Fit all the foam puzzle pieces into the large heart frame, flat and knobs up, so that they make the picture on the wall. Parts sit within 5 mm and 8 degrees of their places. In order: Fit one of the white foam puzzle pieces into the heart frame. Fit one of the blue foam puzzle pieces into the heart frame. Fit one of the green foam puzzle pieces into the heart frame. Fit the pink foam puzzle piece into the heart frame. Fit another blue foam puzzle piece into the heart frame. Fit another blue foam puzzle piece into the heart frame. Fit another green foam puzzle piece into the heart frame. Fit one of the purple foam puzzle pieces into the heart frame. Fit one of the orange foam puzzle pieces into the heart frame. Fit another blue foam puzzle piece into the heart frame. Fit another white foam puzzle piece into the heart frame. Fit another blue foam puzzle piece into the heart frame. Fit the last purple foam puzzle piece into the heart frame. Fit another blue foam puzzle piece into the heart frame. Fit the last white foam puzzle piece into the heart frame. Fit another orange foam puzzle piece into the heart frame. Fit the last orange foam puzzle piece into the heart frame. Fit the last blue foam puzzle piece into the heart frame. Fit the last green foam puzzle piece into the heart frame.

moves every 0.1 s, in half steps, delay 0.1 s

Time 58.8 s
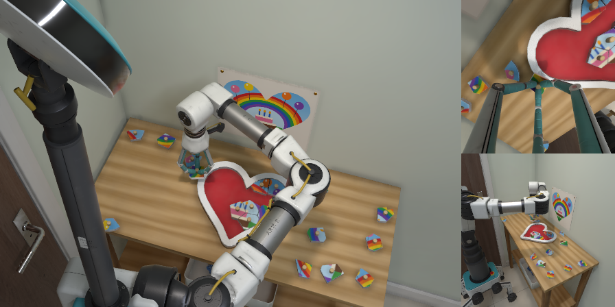C555 R484849477499600501503501400007t500490699i509506699m491505699e554780420

R628498453499402498500
R628498453499402498500
R625498453499404498500e572498403
R613500457499412498500
R598502463499424498500
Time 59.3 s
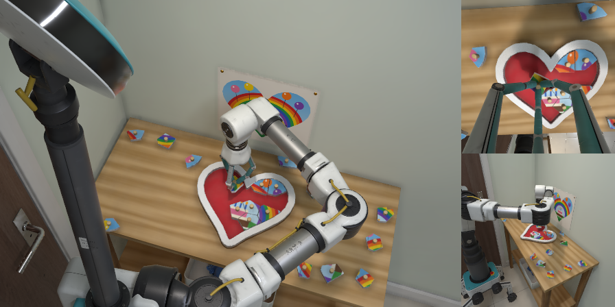C555 R513850466500600501569501428007t500490699i509506699m491505699e572781400

R571504474499444498500
R547506482499462498500
R523508490499480498500
R509510496
R500506497502498499500
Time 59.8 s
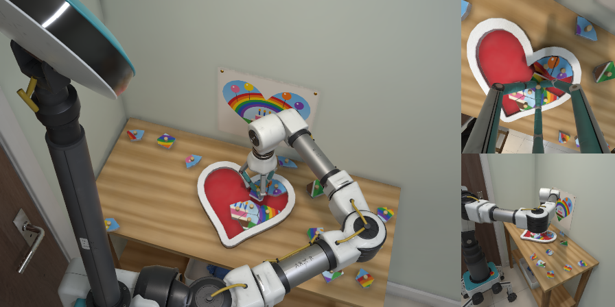C555 R528851460500600500592500462007t500490699i509506699m492505699e579781388

R499502498
hold
hold
R499508498500504500500
R499518498500506500500
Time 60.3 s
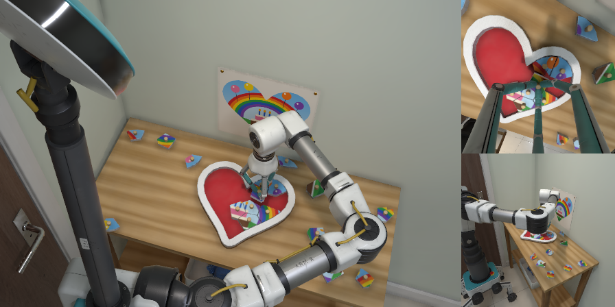C555 R529852460500600501593500463007t500490699i509506699m492505699e579782387

R499526498
R499526498
R499522498
R498518497t500506498i492494496m508494496
R498512497t500502499i497498499m503498499
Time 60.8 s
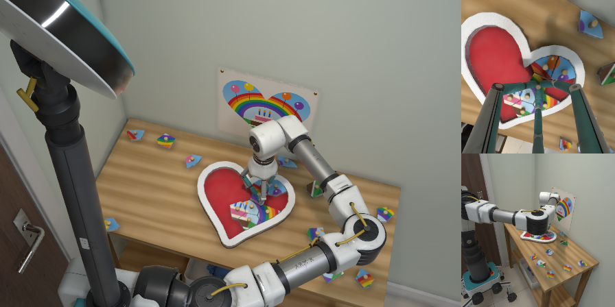C555 R529857460500600500592500460007t500490699i509506699m492505699e579784387

R496506498t500499500i501500500m499500500
Rt500499500i501501500m499501500
R497498500t500499500i501501500m498501500
Rt500498500i502501500m498501500
Rt500496500i503502500m497502500
Ri503502500m497502500
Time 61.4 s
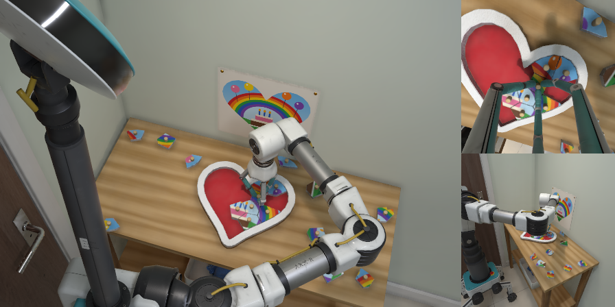C555 R529859460500600500592500460013t500487699i511507699m489507699e579784387

hold
R497494500t500497500i503501500m497502500
R499482498t500496500i504501500m496502500
R500466497t500500501i501500500m499500500
R515462496m501499500
